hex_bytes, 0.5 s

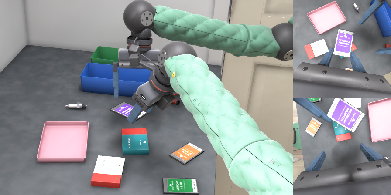R 4 652 1123, 1 97 -26, -100 -1 -8, 110. L 10 642 1004, -38 87 31, 64 0 77, 53. Camera 1570, 2 51 86, 100 -4 0

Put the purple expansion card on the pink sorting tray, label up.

7E47EA77B80080080000FB7A3FAA7E5267B7D529C3
